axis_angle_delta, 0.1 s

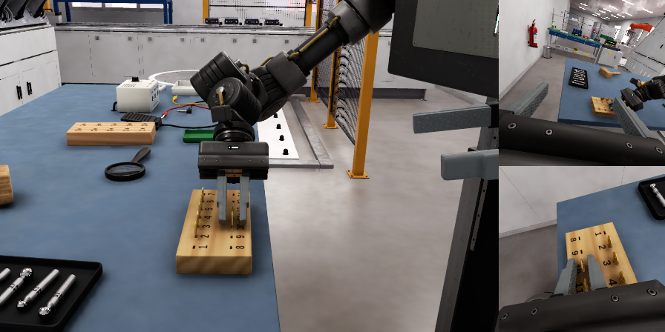R 550 30 49, 27 71 -66, 93 -36 0, 20. L 450 313 239, 86 -49 -17, -49 -87 5, 110. Camera 770 628 361, -36 -87 -34, -93 37 2

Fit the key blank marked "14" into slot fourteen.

right position: 0.1 0.0 0.3
left position: 0.0 0.0 0.0
